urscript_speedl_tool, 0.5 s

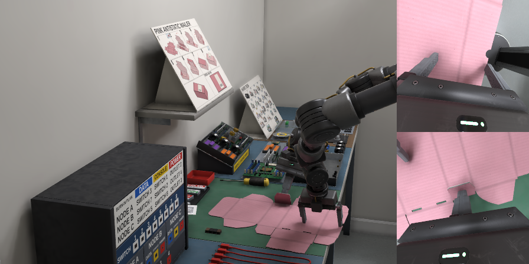R 305 767 1920, -33 89 -31, -87 -16 46, 0. L 403 793 1732, 21 94 28, 90 -7 -43, 109. Base. Camera 814, 0 27 96, 100 1 0

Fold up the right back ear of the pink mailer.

speedl(in_tool([0.042, -0.010, 0.054, 0.00, 0.00, 0.00]), a=5) # right
rq_move(255) # right
speedl(in_tool([0.000, 0.000, 0.000, 0.00, 0.00, 0.00]), a=5) # left
rq_move(0) # left
set_base([0.000, 0.000, 0.000])
